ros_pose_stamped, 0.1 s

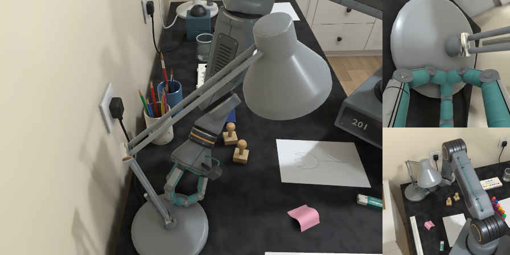R 599 -252 27, 72 13 -68, 49 -79 37, 0, tips 0 -5 132, 5 4 133, -6 4 133. Camera 801 68 624, -47 -55 -69, -73 68 -5
pose: {position: {x: 0.5985, y: -0.2521, z: 0.0275}, orientation: {x: 0.860, y: 0.317, z: 0.395, w: 0.068}}
gripper: {position: 0.0000}
thumb: {thumb_x: 0.0000, thumb_y: -0.0052, thumb_z: 0.1322}
index: {index_x: 0.0052, index_y: 0.0042, index_z: 0.1330}
middle: {middle_x: -0.0058, middle_y: 0.0040, middle_z: 0.1327}

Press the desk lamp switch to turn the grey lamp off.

pose: {position: {x: 0.5920, y: -0.2531, z: 0.0391}, orientation: {x: 0.860, y: 0.318, z: 0.394, w: 0.068}}
gripper: {position: 0.0067}
thumb: {thumb_x: 0.0000, thumb_y: -0.0173, thumb_z: 0.1317}
index: {index_x: 0.0147, index_y: 0.0097, index_z: 0.1310}
middle: {middle_x: -0.0153, middle_y: 0.0095, middle_z: 0.1306}
